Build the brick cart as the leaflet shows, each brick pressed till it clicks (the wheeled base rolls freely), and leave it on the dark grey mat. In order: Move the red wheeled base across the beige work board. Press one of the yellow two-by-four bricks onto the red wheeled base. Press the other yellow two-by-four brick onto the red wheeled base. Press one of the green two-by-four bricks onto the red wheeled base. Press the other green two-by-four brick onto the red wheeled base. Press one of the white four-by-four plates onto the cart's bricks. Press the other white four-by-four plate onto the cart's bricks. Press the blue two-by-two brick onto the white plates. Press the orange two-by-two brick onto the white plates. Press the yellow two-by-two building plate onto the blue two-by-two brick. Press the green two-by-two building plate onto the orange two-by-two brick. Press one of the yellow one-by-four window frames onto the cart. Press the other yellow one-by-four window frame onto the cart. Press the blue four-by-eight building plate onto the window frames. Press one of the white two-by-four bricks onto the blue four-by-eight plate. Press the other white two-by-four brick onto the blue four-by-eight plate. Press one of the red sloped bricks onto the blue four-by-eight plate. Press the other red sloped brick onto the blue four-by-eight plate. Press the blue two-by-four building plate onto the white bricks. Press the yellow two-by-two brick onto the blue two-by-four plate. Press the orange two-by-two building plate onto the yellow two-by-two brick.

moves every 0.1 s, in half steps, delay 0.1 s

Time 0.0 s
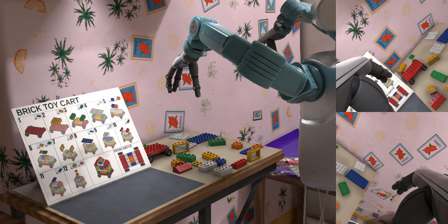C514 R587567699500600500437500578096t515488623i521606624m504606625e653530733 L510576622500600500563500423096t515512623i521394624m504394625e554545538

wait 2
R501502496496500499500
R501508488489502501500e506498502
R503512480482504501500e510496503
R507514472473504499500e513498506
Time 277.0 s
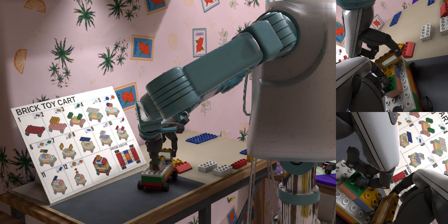C514 R492625620505599515406500533038t516510624i519582626m506545562e548574670 L487627596500600502504502400028t516483607i516424608m506456574e501554505

hold
R499506502
R499514502t507540490
R499518502
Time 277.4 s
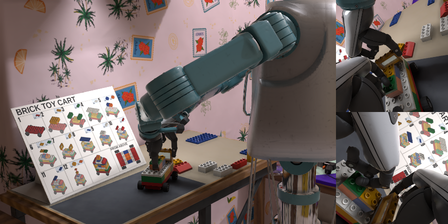C514 R492625620505599515406500533038t516510624i519581626m506545562e548574670 L487627596500600502504502400028t516483607i516423608m506456574e501554505

R499524502
hold
Rt502540491
R502510504 Li499498501
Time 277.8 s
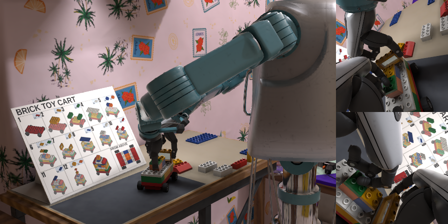C514 R491626620505599515406499533038t515509624i518581625m506545562e548574669 L487627596499600502504502400028t516483607i516424608m506456574e501554505

R502502504
R500502503
Li500499501
hold
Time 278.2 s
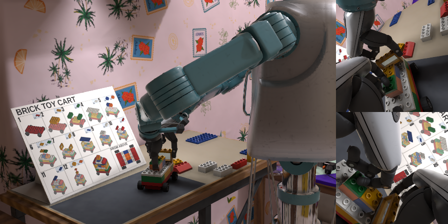C514 R491626620505599515406500534038t514509624i518581625m506545562e548574669 L487627596500600502504502400028t516483607i516423608m506456574e500554505

hold
Rt502521498i500480497 L498490499
Rt501500500i500500501 L498474499
Rt500499500i500501500 L500462500i500501500
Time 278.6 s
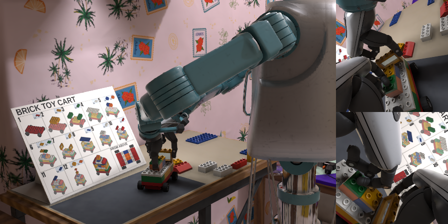C514 R491626620505599515406500534039t514509624i518581625m506545562e548574669 L487627595500600501504501400028t516483607i516422608m506456574e500554505

Rt500499500i500502500 L500464500i500501499
Rt500499500i500502500 L500478500
Rt500498500i500502500
R500500500t501493500i500508500m500499504
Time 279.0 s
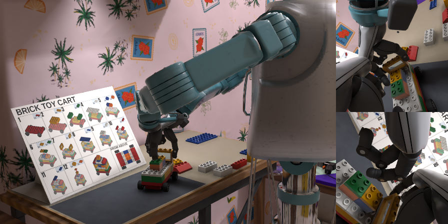C514 R491626621505599515406500534043t514506624i518584626m506545562e548574669 L487620595500600501504501400028t516483607i516423608m506456574e500551504

Rt501494500i499507500m500498507
Rt501497500i498505500m500498508
Rm500499507
Rm500501505
